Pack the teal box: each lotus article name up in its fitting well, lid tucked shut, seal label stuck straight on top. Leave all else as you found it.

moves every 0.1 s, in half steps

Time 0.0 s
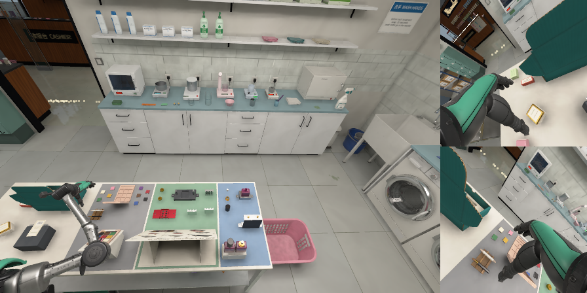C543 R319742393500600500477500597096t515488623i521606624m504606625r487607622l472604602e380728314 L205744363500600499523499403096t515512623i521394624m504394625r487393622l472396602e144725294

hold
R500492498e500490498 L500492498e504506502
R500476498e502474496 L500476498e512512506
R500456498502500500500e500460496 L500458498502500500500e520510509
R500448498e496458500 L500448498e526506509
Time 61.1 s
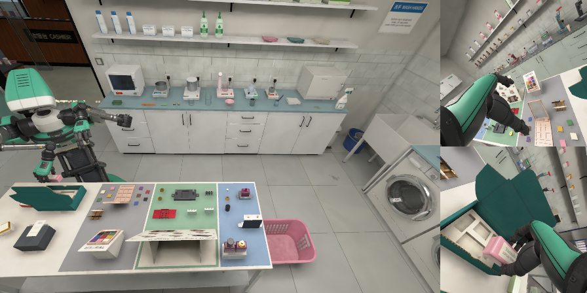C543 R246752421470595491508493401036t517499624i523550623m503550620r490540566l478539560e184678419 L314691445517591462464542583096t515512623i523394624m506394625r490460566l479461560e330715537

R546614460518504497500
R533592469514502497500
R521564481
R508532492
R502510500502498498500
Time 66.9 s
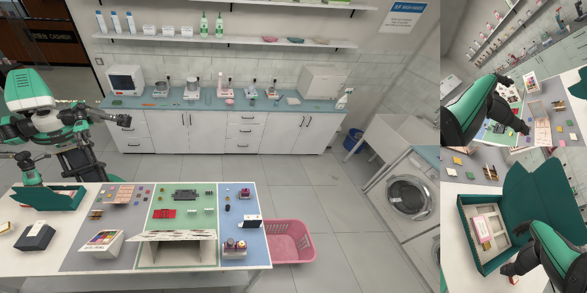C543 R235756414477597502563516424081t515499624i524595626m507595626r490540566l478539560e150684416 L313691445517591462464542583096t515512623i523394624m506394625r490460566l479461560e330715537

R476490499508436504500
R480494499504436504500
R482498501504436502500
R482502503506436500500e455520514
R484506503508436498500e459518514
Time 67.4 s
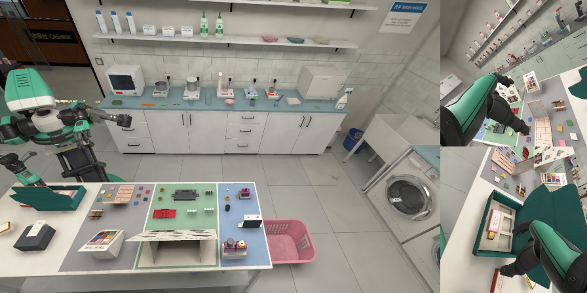C543 R230755414477597493593520470082t515498624i524595626m507595626r490540566l478539560e136689419 L314691445517591462464542583096t515512623i523394624m506394625r490460566l479461560e330715537

R484508505508434498500
R486510505510434498500
R484512503510436498500
R480512505510436498500
R474514507508434498500
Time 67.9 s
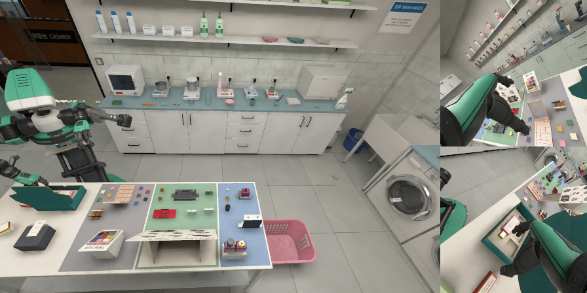C543 R226758415484598489595518525082t515498624i524595626m507595626r490540566l478539560e129695421 L314691445517591462464542583096t515512623i523394624m506394625r490460566l479461560e330715538

R464514508506434498500
R454514510504436496500
R441516512502436492500
R431518513500436490500
R419520517501436486500
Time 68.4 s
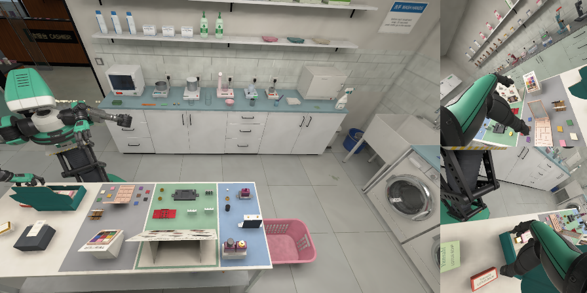C543 R213762417498599485568513572082t515498624i524595626m507595626r490540566l478539560e122701425 L314691445517591462464542583096t515512623i523394624m506394625r490460566l479461560e330715538

R411520518501436484500
R401524518503436482500
R397526518503438480500
R395534516505438478500
R401544516507442480500
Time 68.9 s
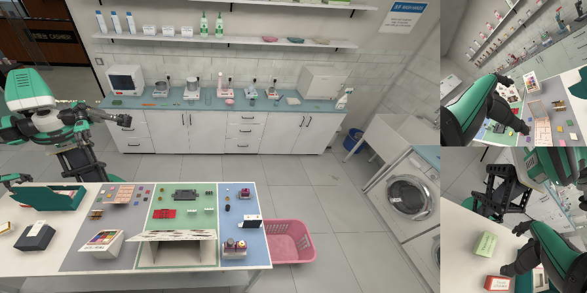C543 R190769422524597491523503597082t515498624i524595626m507595626r490540566l478539560e107708440 L314691445517591462464542583096t515512623i523394624m506394625r490460566l479461560e330715538

R427548511507456486500e483518531
R456544506504472494500
R480528501
R492512502502496502500
hold
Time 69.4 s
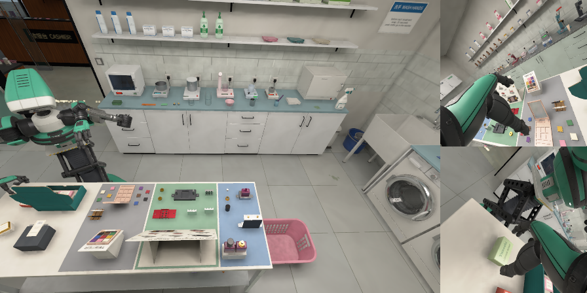C543 R182777423529596498506500600082t515498624i524595626m507595626r490540566l478539560e104710444 L314691445517591462464542583096t515512623i523394624m506394625r490460566l479461560e330715537

hold
hold
R508510498500498500500
R514520497
R512530497
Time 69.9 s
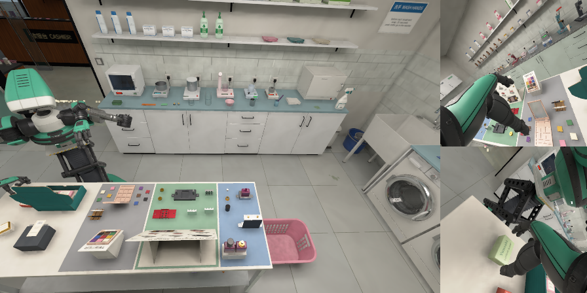C543 R183779423529596499505500600082t515498624i524595626m507595626r490540566l478539560e105710442 L314691445517591462464542583096t515512623i523394624m506394625r490460566l479461560e330715537

R506534498
R502530500
R500522500
R500512500
hold
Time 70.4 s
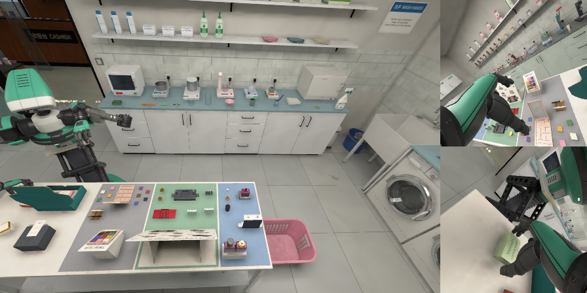C543 R184785423529596499505500600082t515498624i524595626m507595626r490540566l478539560e107709439 L314691445517591462464542583096t515512623i523394624m506394625r490460566l479461560e330715537

hold
hold
Rt502515501i497489501m497489500
Rt502518501i498489501m497490500
Rt502516500i499489501m498491500
Rt502512499i500489500m499492500
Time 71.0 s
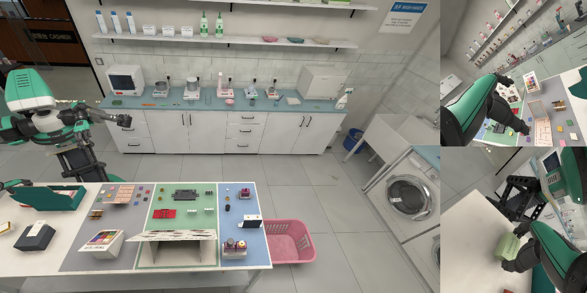C543 R184785423529596499505500600062t517510625i522587627m504587626r490540566l478539560e107709440 L314691445517591462464542583096t515512623i523394624m506394625r490460566l479461560e330715537

Rt502513499m499491500
hold
Rt500514499i500491500m500494500
Rt499515499
hold
Rm500494499
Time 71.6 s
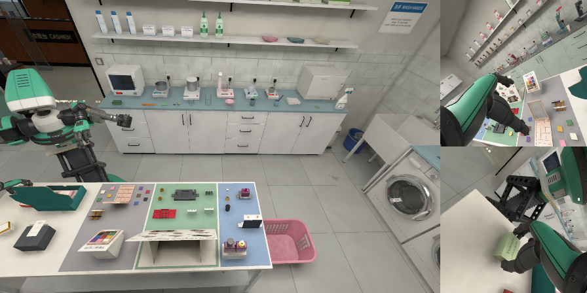C543 R184785423529596499505500600061t518509625i522585627m503585627r490540566l478539560e107709440 L314691445517591462464542583096t515512623i523394624m506394625r490460566l479461560e330715537

hold
hold
R508474502496510500500
R518450505494522502500
R532436509490538504500
R542442512488552503500
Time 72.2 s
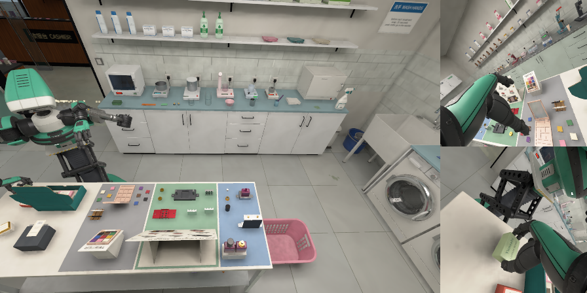C543 R187777423527596491519504598061t517509625i522585627m503585627r490540566l478539560e104710444 L314691445517591462464542583096t515512623i523394624m506394625r490460566l479461560e330715537

R554446506488560503500
R566448499490560504500
R583448489494560502500
R599448480496560500500m500498500
R609450471500556498500i499490500m500499500
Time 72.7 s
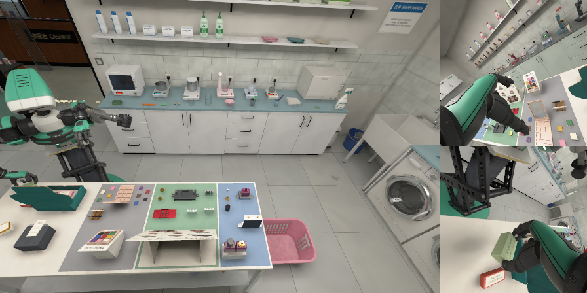C543 R204764421515595474565511575059t517510625i523586627m503582626r490540566l478539560e106708441 L314691445517591462464542583096t515512623i523394624m506394625r490460566l479461560e330715537

R616454465500552496500e572464417
R622466463500550496500m501500500e586456417
R624482465500548498500t501513499e599454422
R623512471502546498500e613462425
R621532471502546498500
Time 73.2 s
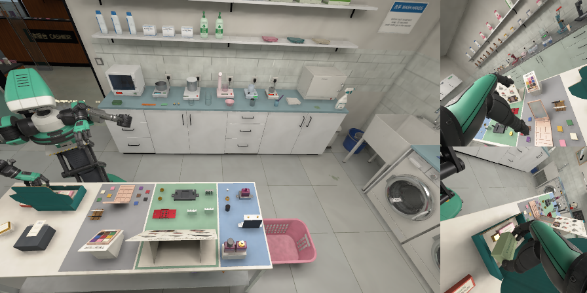C543 R233758413503596472590509542059t517511625i523587627m503583626r490540566l478539560e129698421 L314691445517591462464542583096t515512623i523394624m506394625r490460566l479461560e330715537

R612530463502548492500
R600518454501550486500
R570518461499540484500
R539526476499524488500
R513520487498510494500
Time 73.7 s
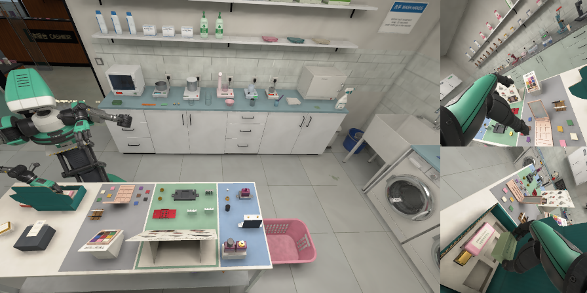C543 R254764405502596474600501509059t517511625i523587627m503583626r490540566l478539560e148697413 L314691445517591462464542583096t515512623i523394624m506394625r490460566l479461560e330715537

R502510494498504498500
hold
hold
hold
R498494498488500494500
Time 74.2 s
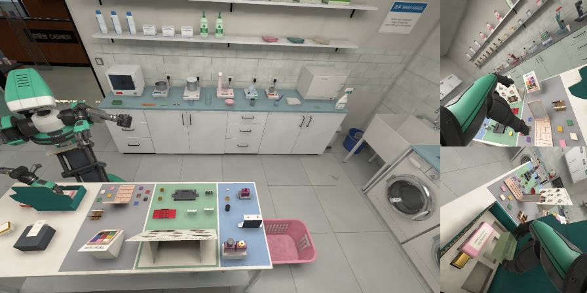C543 R255766404502596473600500507059t517511625i523587627m503583626r490540566l478539560e148698413 L314691445517591462464542583096t515512623i523394624m506394625r490460566l479461560e330715537

R498488498478500489500
R498484500475500487500
R498484500477500487500
Re490500504
hold
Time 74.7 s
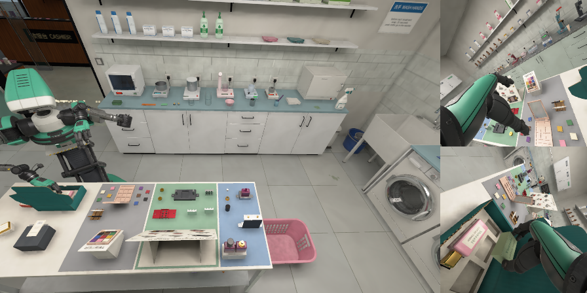C543 R254763403510590457599492508059t517511625i523587627m503583626r490540566l478539560e144700414 L314691445517591462464541584096t515512623i523394624m506394625r490460566l479461560e330715538

hold
R500502500500500500500
hold
hold
R498510502
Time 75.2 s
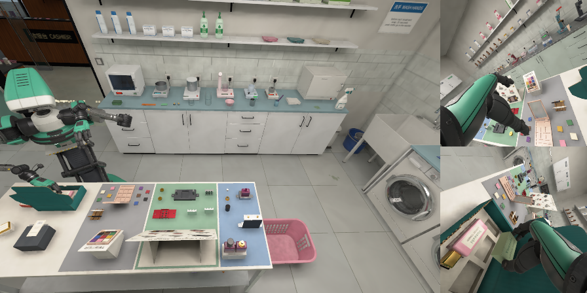C543 R255763403511590457599492508059t517511625i523587627m503583626r490540566l478539560e144699414 L314691445517591462464542583096t515512623i523394624m506394625r490460566l479461560e330715538

R498522502498500500500
R498534502
R500536500
R500538500
R500536502
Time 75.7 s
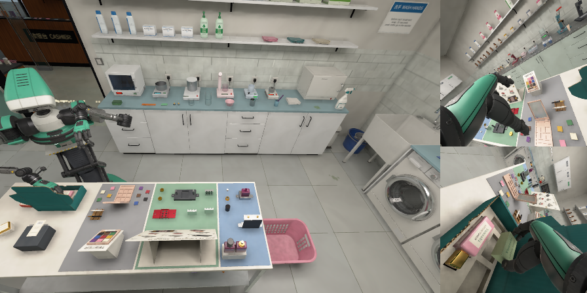C543 R254771403510589456599492508059t517511625i523587627m503583626r490540566l478539560e145703414 L314691445517591462464542583096t515512623i523394624m506394625r490460566l479461560e330715538

R500530502
R500520502
R500510500
hold
hold
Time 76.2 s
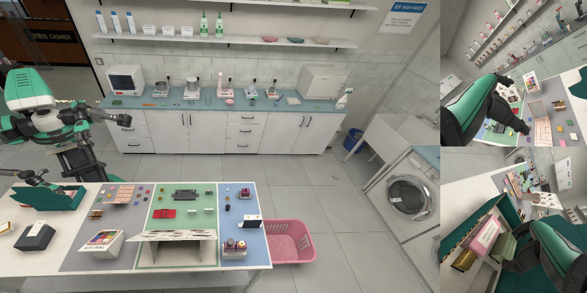C543 R254776403510589456599492508059t517511625i523587627m503583626r490540566l478539560e146706413 L314691445517591462464542583096t515512623i523394624m506394625r490460566l479461560e330715538

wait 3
R498500500
R498504500500500502500
R498508500
R500510502
R500510502
R500510502
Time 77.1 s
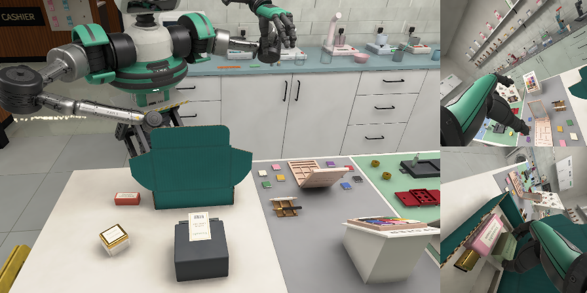C533 R482642420513589457599493515059t517511625i523587627m503583626r490540566l478539560e374571423 L539555466519591463458542581096t515512623i523394624m506394625r490460566l479461560e548579560

R500510500
R500512500
R500508500
R500504500
hold
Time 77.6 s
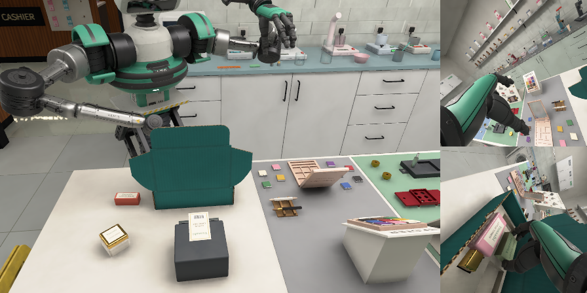C533 R482644420513589457599493515059t517511625i523587627m503583626r490540566l478539560e375572423 L539555466519591463458542581096t515512623i523394624m506394625r490460566l479461560e548579560

hold
Rt498493500i500506500m500506500
Rt498490500i500508499m500509500
Rt498487499i500510499m500509500
Rt499496500i500506499m500502500
Rt500502500i499501500m500498500
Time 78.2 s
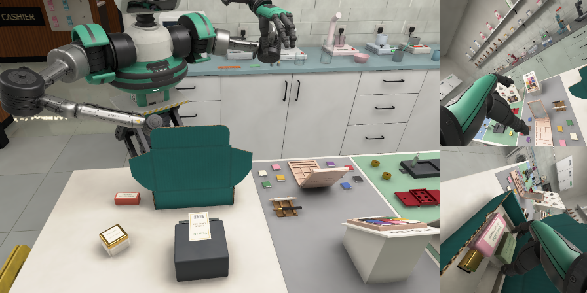C533 R482644420513589457599493515080t515500625i523597626m503592626r490540566l478539560e375572423 L539555466519591463458542581096t515512623i523394624m506394625r490460566l479461560e548579560

Ri499499500
Rt500503499m500498499
Ri499500499
hold
Ri499499500
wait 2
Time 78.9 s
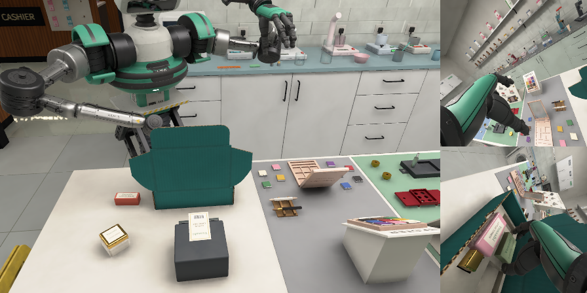C533 R482644420513589457599493515072t515504624i521595626m503588625r490540566l478539560e375572423 L539555466519591463458542581096t515512623i523394624m506394625r490460566l479461560e548579560

R500472500i500499500
R496440502502500500500e488462501
R481412504504498502500
R460410512506494505500
R428426518509490509500
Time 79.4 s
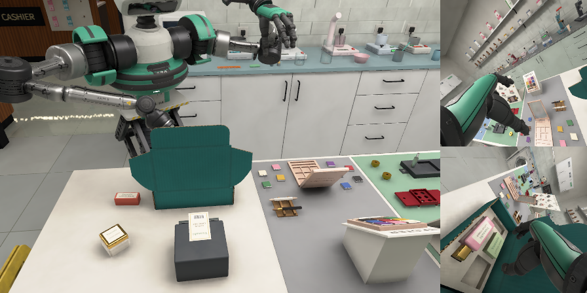C533 R477628421513590459598494517072t515504624i521594626m503588625r490540566l478539560e369564424 L539555466519591463458542581096t515512623i523394624m506394625r490460566l479461560e549580559

R396454527514486516500
R378476527516484518500
R377484523516482518500
R377492504516482516500
R377496486515482514500
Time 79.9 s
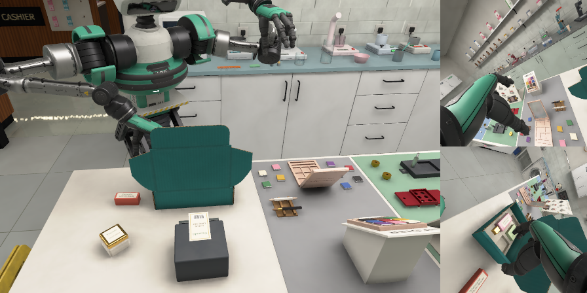C533 R448623426506596472595503530072t515504624i521594626m503588625r490540566l478539560e342567437 L539555466519591463458542581096t515512623i523394624m506394625r490460566l479461560e549580559

R381500463513486511500
R388504443513488508500
R398512424511488505500
R413518410510486501500
R443526395510482501500
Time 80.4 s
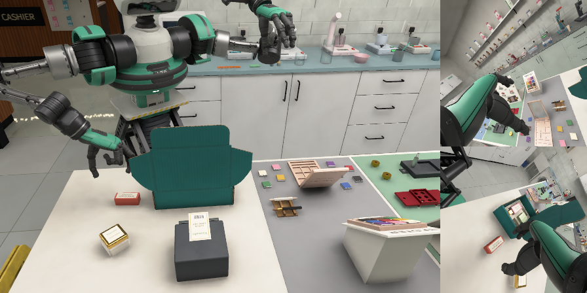C533 R423625409506598481591502542072t515504624i521594626m503588625r490540566l478539560e329574451 L539555466519591463458542581096t515512623i523394624m506394625r490460566l479461560e549580559

R475530384510480499500
R513532383508476497500e578460416
R540532390505472494500e603456409
R561522402500464486500e620472413
R567520419496460479500e614504432
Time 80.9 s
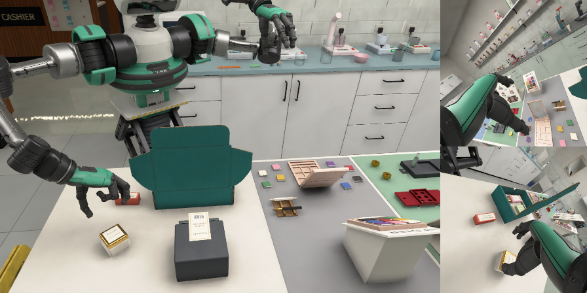C533 R430632383517598488577494563072t515504624i521594626m503588625r490540566l478539560e349566432 L539556466519591463458542581096t515512623i523394624m506394625r490460566l479461560e549579559

R552528451496470479500e581522457
R527536479497486488500e542522481
R505528494498496496500e515516494
hold
hold
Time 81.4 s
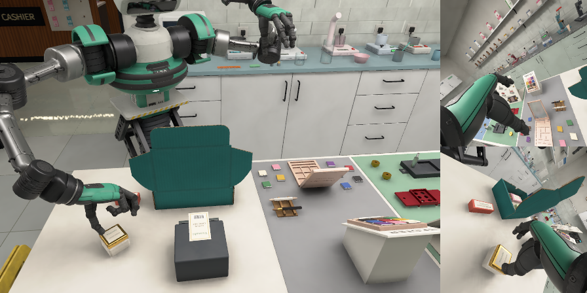C533 R435637378525596489570490571072t515504624i521594626m503588625r490540566l478539560e361570426 L538555466519591463458542581096t515512623i523394624m506394625r490460566l479461560e549579559

hold
hold
R500500500t499497502i500489501m500492501
Rt498493501i501489501m500493501
Rt498490500i501489501m500493501
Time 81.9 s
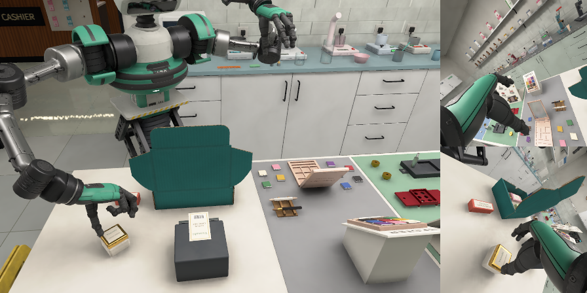C533 R435637378525596489570490571069t513499625i521584627m503582626r490540566l478539560e361570426 L539555466519591463458542581096t515512623i523394624m506394625r490460566l479461560e549579559

Rt498485497i500489500m500492500
Rt498487496i500489499m500492500
Rt499491497i500489499m500492500
Ri500491499m500492499
hold
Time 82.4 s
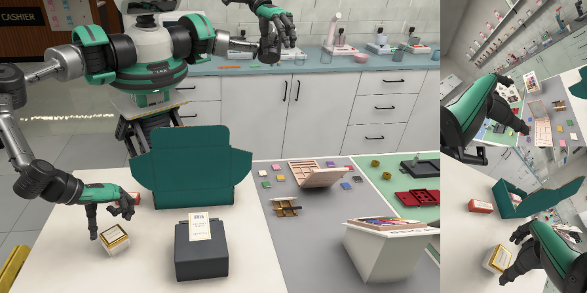C533 R435637378525596489570490571070t511484621i521568626m504569626r490540566l478539560e361570426 L539555466519591463458542581096t515512623i523394624m506394625r490460566l479461560e549579559

hold
hold
R506508497
R511518493500498500500i500499500
R511528493
R506534497
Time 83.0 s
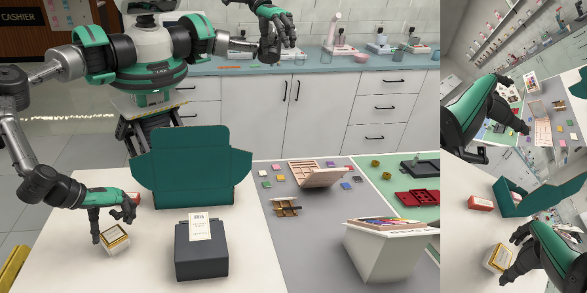C533 R437640377525596489569490571068t511483621i521566625m504568625r490540566l478539560e364572425 L539555466519591463458542581096t515512623i523394624m506394625r490460566l479461560e549579559

R502530500
R500522502
hold
hold
hold
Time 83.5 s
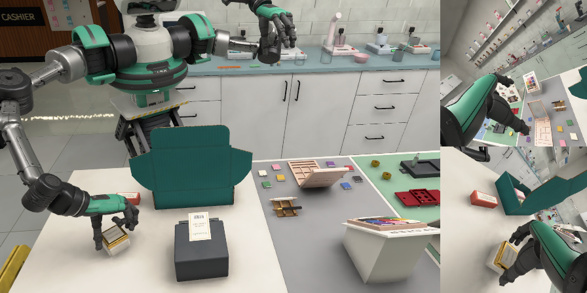C533 R437645377525596489569490571068t511483621i521566625m504568625r490540566l478539560e365574425 L539555466519591463458542581096t515512623i523394624m506394625r490460566l479461560e549579559

hold
Rt502512503i500495500m500494500
Ri500490497m501490496
R500500500t502512502i500490497m501490496
Rt502513501i500490496m501490495
Rt502515501i500490496m500491495
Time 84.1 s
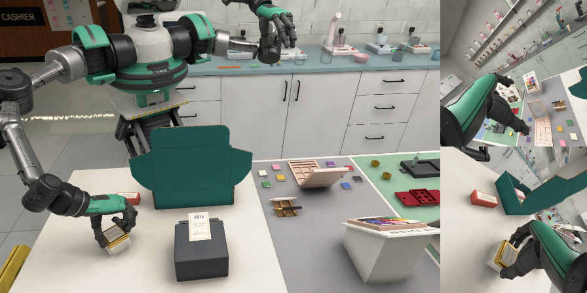C533 R437645377525596489569490571049t514494624i522558624m505559622r490540566l478539560e365574425 L539555466519591463458542581096t515512623i523394624m506394625r490460566l479461560e549579559

Rt502519501m500491495
Rt502522501i499490496
Rt502526501
Rt501527501
Rt500528500
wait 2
R493472507500504500500
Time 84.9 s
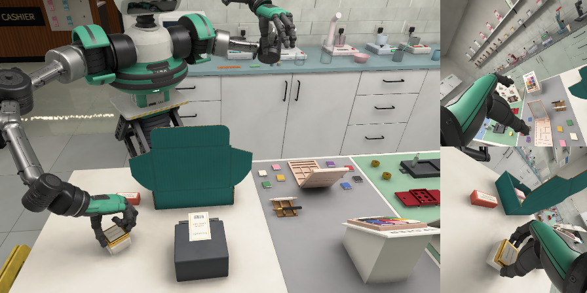C533 R437645377525596489569490571048t514496624i523560624m504560622r490540566l478539560e365574425 L539555466519591463458542581096t515512623i523394624m506394625r490460566l479461560e549579559

R484444516500512500500
R470420535502526502500
R455416557504536502500
R451420579502540502500
R455430594498540500500
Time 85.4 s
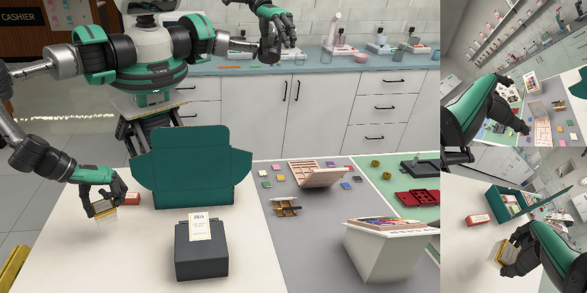C533 R429628387521597485584491554048t514497624i523560624m504560622r490540566l478539560e344569436 L539555466519591463458542581096t515512623i523394624m506394625r490460566l479461560e549579559

R470444605496536500500
R488456611496530500500
R520470609498524502500
R553482600500518502500
R583496582502512500500
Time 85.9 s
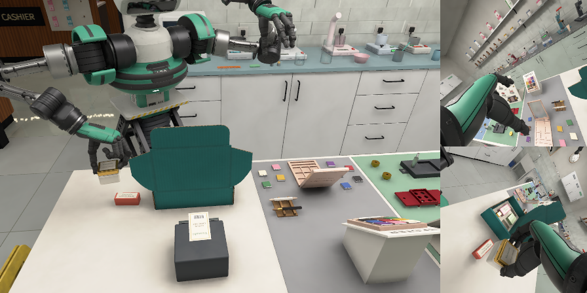C533 R429619413515596477595492532048t514497624i523560624m504560622r490540566l478539560e327573453 L538555466519591463458542581096t515512623i523394624m506394625r490460566l479461560e549579559

R602504562502508500500
R615508537504508500500
R621510515504512500500
R622514491504516500500e604478413
R613518478502518500500e607478427
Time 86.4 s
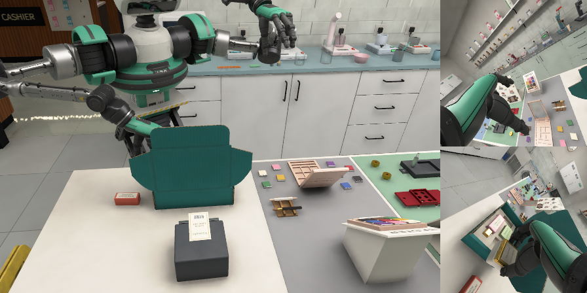C533 R457621421512597479597493522048t514497624i523560624m504560622r490540566l478539560e346568435 L539555466520591463458542581096t515512623i523394624m506394625r490460566l479461560e549579559

R583524477500514500500e584486451
R548528485500508498500e553498474
R517522492
hold
hold
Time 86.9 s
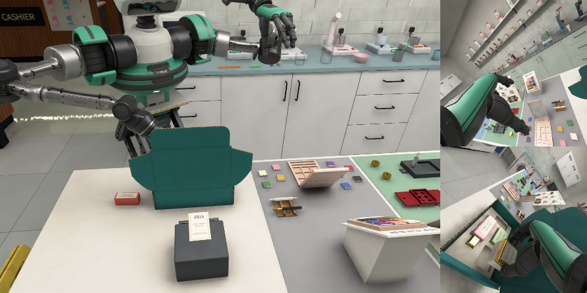C533 R469626418511597479598492516048t514497624i523560624m504560622r490540566l478539560e358567428 L539555466519591463458542581096t515512623i523394624m506394625r490460566l479461560e549580559

hold
hold
R500510500500502498500
R498522500502502498500
R496532502502502498500
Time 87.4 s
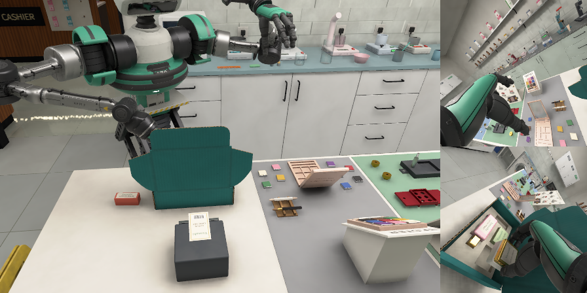C533 R469628418512597479598491515048t514497624i523560624m504560622r490540566l478539560e357568428 L539555466519591463458542581096t515512623i523394624m506394625r490460566l479461560e549580559

R498534500
R500536500
R500534500
R500530500
R500522500
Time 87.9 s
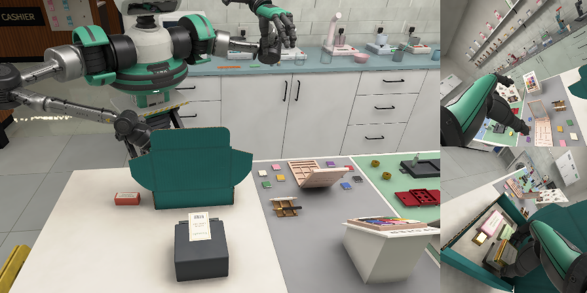C533 R469637418513597479598490515048t514497624i523560624m504560622r490540566l478539560e358570427 L539555466519591463458542581096t515512623i523394624m506394625r490460566l479461560e549580559

hold
hold
hold
R500500500
R500502500502498500500
R500504500i499491497m500491496
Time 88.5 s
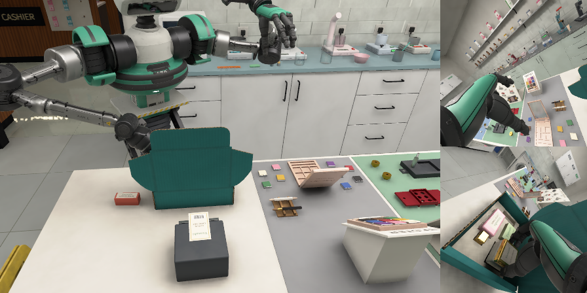C533 R469639418513597480598490515048t514497624i523560624m504560622r490540566l478539560e359571427 L539555466519591463458542581096t515512623i523394624m506394625r490460566l479461560e549580559

R500506500
R500508502
R500510502
R500512500
R498514500m501492497
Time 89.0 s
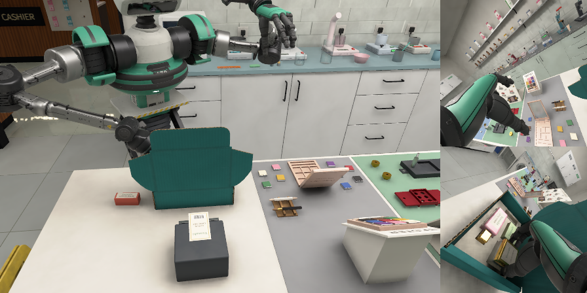C533 R469642418513597480598490516049t514497624i523561625m503561623r490540566l478539560e359572427 L539555466519591463458542581096t515512623i523394624m506394625r490460566l479461560e549580559

R500510500
Rm501491496
hold
hold
Rt499502501i500505500m500505500
Rt499493500m500505499
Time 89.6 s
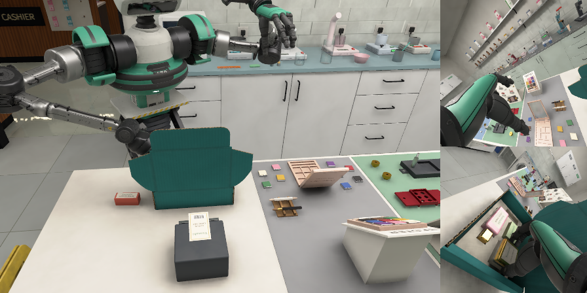C533 R469643418513597480598490516052t514497624i523564625m504564623r490540566l478539560e359572427 L539555466519591463458542581096t515512623i523394624m506394625r490460566l479461560e549580559

Rt499495500i499505499m500505499
Rt498490497i500505499m500506499
Rt499495498i501504500m500504500
Rt500497499i501502501m500501501
R498500500t500501500
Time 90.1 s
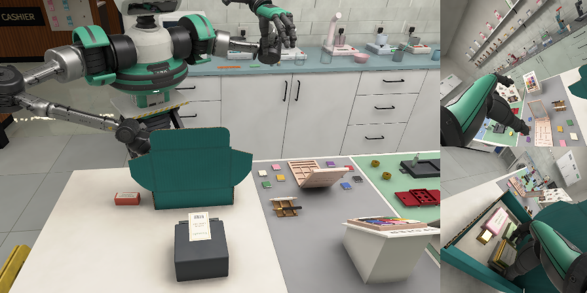C533 R469643418513597480598490515064t512490623i523570625m504570623r490540566l478539560e360572427 L539555466519591463458542581096t515512623i523394624m506394625r490460566l479461560e549580559

Ri500499500
hold
Rt501502500
Rt502502500
Rt502503500
R500500500t500498500
R500484500
R500456500t499497500
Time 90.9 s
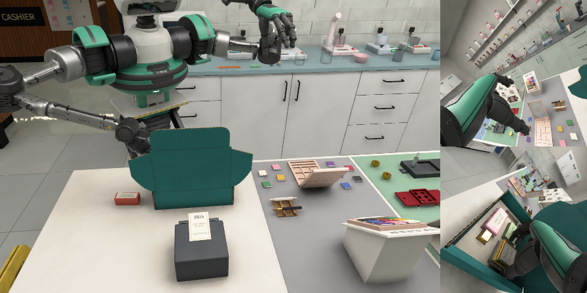C533 R469641418513597480598490515062t513492624i523569624m504569623r490540566l478539560e359572427 L539555466519591463458542581096t515512623i523394624m506394625r490460566l479461560e549580559

R492430501t499497500
R473418507e460476520
R444434514e440484534
R411470522504500502500t500502500i499500500m500499501
R388506528506500505500t500504501i498500501
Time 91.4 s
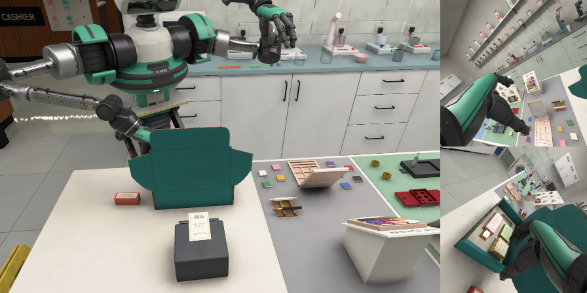C533 R456627421512597481598491515062t513491624i523569625m504569624r490540566l478539560e347569434 L539556466519591463458542581096t515512623i523394624m506394625r490460566l479461560e549579559

R380520529505500507500t500504501m500499502
R384522515509504509500
R394520490515508512500t500502500i500499500
R411524464520514516500
R430532444526516519500
